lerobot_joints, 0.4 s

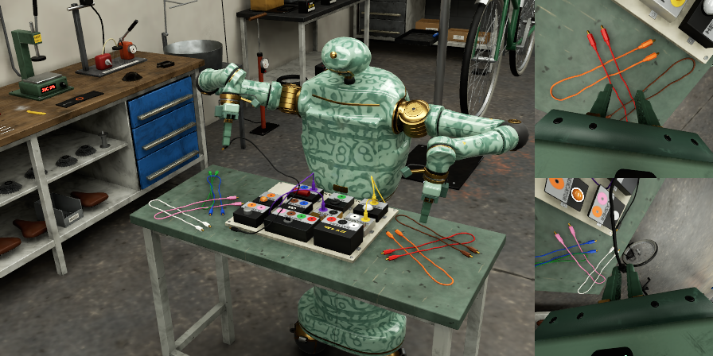R joints 125 57 -87 115 -120 107 71, 499 -239 1137, 41 9 -91, 64 68 36, 11. L joints 66 91 -51 125 131 -103 -8, 374 387 971, 5 -15 -99, -96 -28 -1, 40. Torso joints 276. Base. Camera 1938 888 1877, -75 -51 -43, -54 84 -5
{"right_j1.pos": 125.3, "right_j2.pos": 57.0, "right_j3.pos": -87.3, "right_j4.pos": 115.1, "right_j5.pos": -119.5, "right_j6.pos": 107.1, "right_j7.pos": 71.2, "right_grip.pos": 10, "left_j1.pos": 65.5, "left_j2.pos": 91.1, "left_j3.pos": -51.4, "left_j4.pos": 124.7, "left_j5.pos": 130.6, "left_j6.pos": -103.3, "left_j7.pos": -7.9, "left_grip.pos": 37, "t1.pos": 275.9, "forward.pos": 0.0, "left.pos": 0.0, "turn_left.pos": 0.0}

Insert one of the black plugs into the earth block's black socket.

{"right_j1.pos": 124.1, "right_j2.pos": 74.2, "right_j3.pos": -78.3, "right_j4.pos": 118.4, "right_j5.pos": -100.5, "right_j6.pos": 103.1, "right_j7.pos": 51.7, "right_grip.pos": 0, "left_j1.pos": 65.5, "left_j2.pos": 91.0, "left_j3.pos": -51.4, "left_j4.pos": 124.6, "left_j5.pos": 130.5, "left_j6.pos": -103.4, "left_j7.pos": -7.8, "left_grip.pos": 37, "t1.pos": 275.9, "forward.pos": 0.0, "left.pos": 0.1, "turn_left.pos": 0.0}
